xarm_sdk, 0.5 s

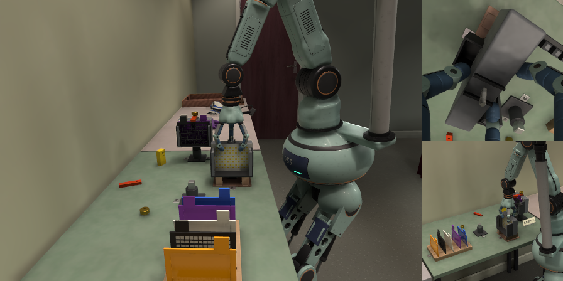R 298 -51 901, 1 0 -100, 43 90 0, 59, tips 0 -37 147, 33 19 147, -33 19 147. Base. Camera 693 779 1222, -34 -89 -31, -93 37 -4
arm.set_servo_cartesian([298.5, -50.5, 900.8, 179.8, 0.4, 154.2])
arm.set_gripper_position(354)
arm.move_thumb(0.0, -37.4, 146.9)
arm.move_index(32.6, 18.8, 146.6)
arm.move_middle(-32.6, 18.8, 146.6)
base.move(0.0, 0.0, 0.0)

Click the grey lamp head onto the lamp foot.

arm.set_servo_cartesian([298.4, -50.4, 900.3, 179.7, 0.5, 154.2])
arm.set_gripper_position(205)
arm.move_thumb(0.0, -23.3, 146.9)
arm.move_index(22.6, 12.8, 146.6)
arm.move_middle(-22.6, 12.8, 146.6)
base.move(0.0, -0.1, 0.0)
